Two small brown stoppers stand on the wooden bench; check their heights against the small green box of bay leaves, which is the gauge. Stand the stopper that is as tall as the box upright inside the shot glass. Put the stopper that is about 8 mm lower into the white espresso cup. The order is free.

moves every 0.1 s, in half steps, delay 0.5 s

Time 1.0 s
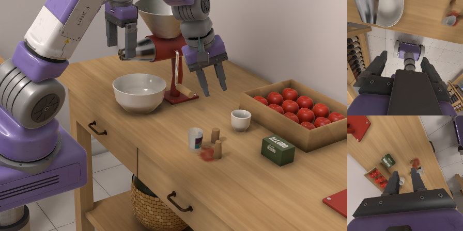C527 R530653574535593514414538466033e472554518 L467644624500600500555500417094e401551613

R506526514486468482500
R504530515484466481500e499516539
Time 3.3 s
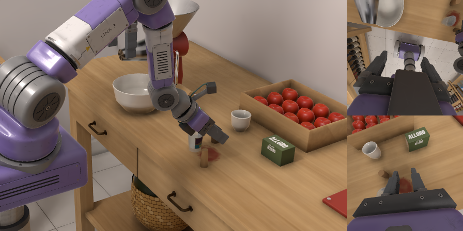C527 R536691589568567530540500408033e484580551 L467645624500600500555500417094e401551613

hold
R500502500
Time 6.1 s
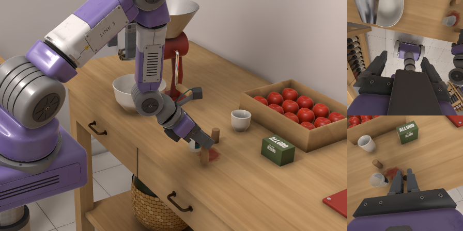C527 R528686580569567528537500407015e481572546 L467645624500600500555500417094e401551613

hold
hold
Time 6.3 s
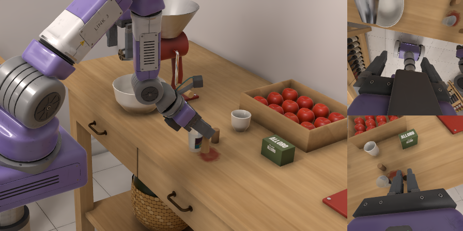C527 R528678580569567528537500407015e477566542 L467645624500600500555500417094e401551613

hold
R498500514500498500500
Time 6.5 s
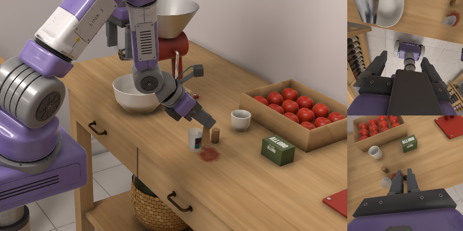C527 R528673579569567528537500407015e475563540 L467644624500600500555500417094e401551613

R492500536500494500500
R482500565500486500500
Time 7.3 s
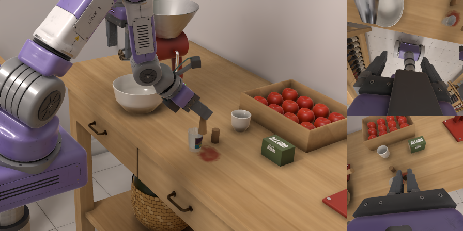C527 R524673592566567534545500411015e473565545 L467644624500600500555500417094e401551613

R500546500
R498538499
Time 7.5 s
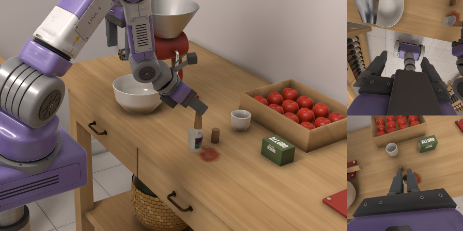C527 R522675600564567537550500414015e473568549 L467645624500600500555500417094e401551613

R498528499500498500500
R500514500
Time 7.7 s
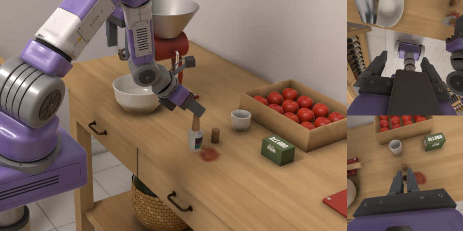C527 R522681602564567538551500414015e474572553 L467645624500600500555500417094e401551613

hold
hold
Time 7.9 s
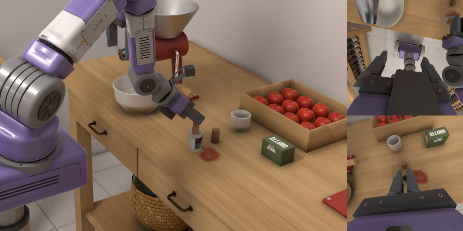C527 R522686602564567538551500414015e477576556 L467645624500600500555500417094e401551613

R500500500500500500508
hold
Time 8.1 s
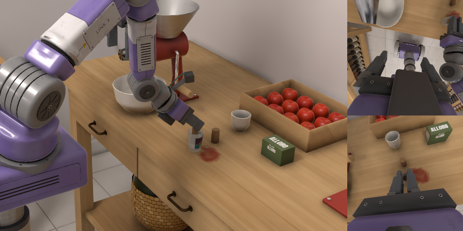C527 R522689602564567538552500414015e478579557 L467644624500600500555500417094e401551613

hold
hold
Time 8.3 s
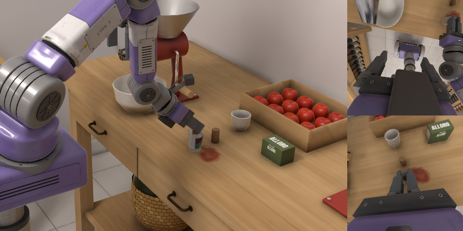C527 R522690602563567538552500414015e478579557 L467644624500600500555500417094e401551613

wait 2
R500498500
R500486500
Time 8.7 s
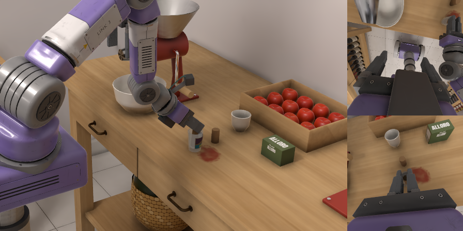C527 R522690602564567538552500414015e478579557 L467645624500600500555500417094e401551613

R504470502
R513456511
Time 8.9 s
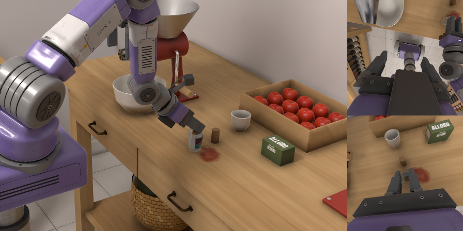C527 R522690602564567538552500414023e478579557 L467645624500600500555500417094e401551613

R530450521500502500518
R553472537500504500500
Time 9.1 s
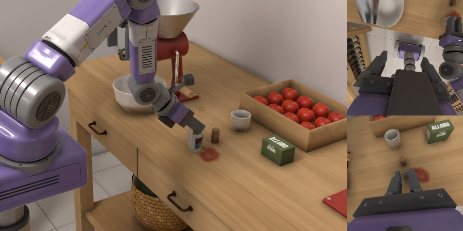C527 R522690602564567538552500414023e478579557 L467645624500600500555500417094e401551613

R567504550
R558538541500502500500
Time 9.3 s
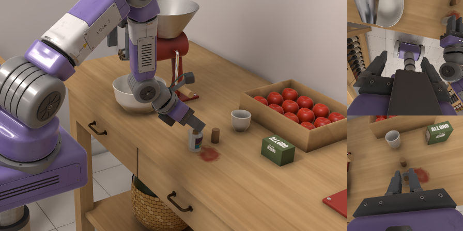C527 R522687602563567539552500415023e477577555 L467645624500600500555500417094e401551613

R535558524
R513554511e516548523
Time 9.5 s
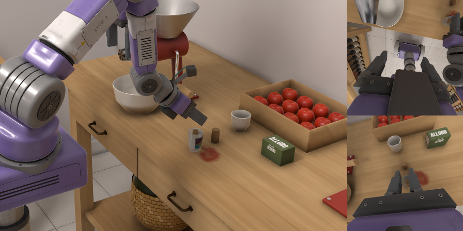C527 R525681604564567538551500414023e476573554 L467644624500600500555500417094e401551613

R503536504
R498518499
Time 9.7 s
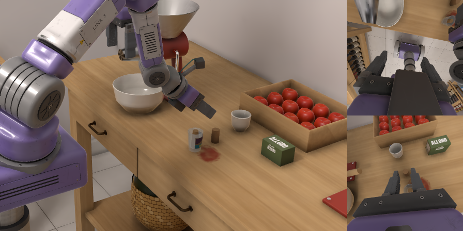C527 R532681610564567537550500414041e476576556 L467644624500600500555500417094e401551613

hold
hold
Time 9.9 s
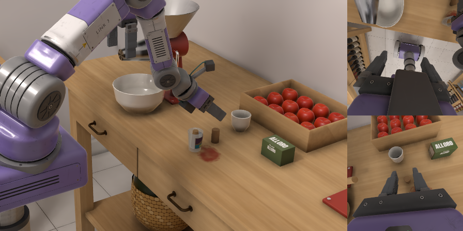C527 R537687612564567537550500413041e479583559 L467645624500600500555500417094e401551613

R500500500
R500502500
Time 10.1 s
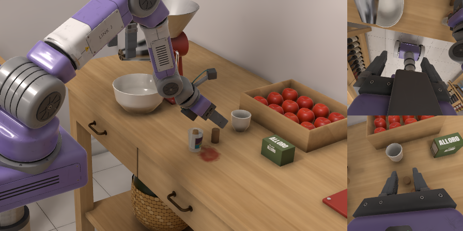C527 R537692613564567537550500413041e480587561 L467645624500600500555500417094e401551613

R500506500
R500510500
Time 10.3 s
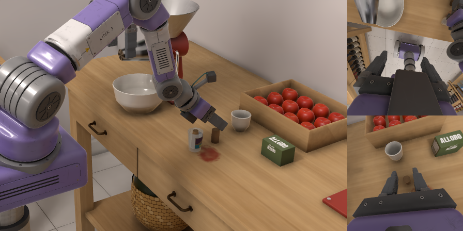C527 R537692613564567537550500413041e480587561 L467644624500600500555500417094e401551613

R500512500
R500512500
R500508500
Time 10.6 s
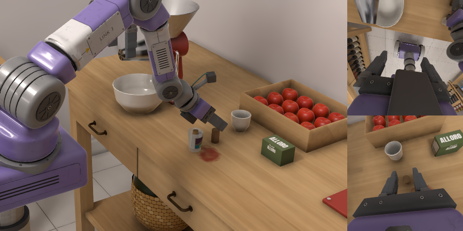C527 R537692613564567537550500413041e480587561 L467644624500600500555500417094e401551613

hold
hold
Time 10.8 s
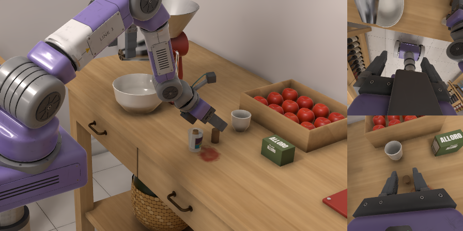C527 R537693613564567537550500413041e481588561 L467644624500600500555500417094e401551613

R500500500500500500479
hold
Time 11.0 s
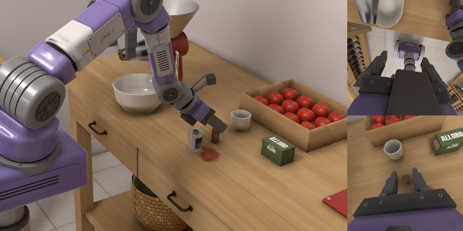C527 R537695613564567537550500413041e481589562 L467645624500600500555500417094e401551613

hold
hold
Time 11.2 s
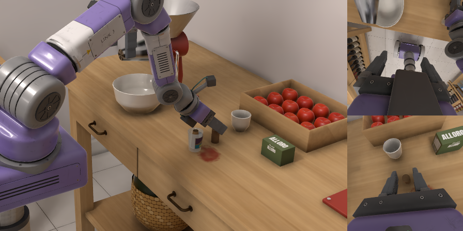C527 R537695613564567537550500413041e481589562 L467644624500600500555500417094e401551613

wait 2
R500498500
R500486500
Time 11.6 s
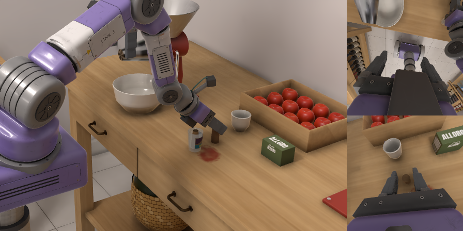C527 R537695613564567537550500413035e481589562 L467645624500600500555500417094e401551613

R500470500
R500446500
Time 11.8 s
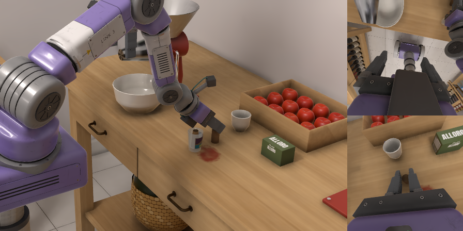C527 R537695613564567537550500413021e481589562 L467645624500600500555500417094e401551613

R502424501
R512420512
R524434525
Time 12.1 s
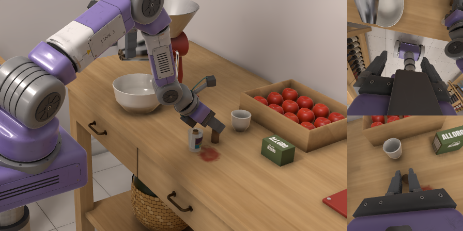C527 R537695613564567537550500413021e481589561 L467645624500600500555500417094e401551613

R526460528
R522484524
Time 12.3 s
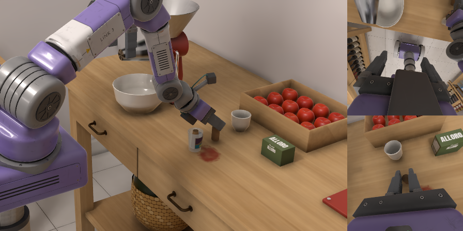C527 R537691613564567537550500413021e479584560 L467645624500600500555500417094e401551613

R512498512
hold
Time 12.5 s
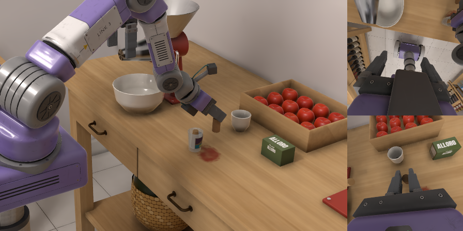C527 R538682613564567537550500413021e476578558 L467644624500600500555500417094e401551613

R500500500
hold
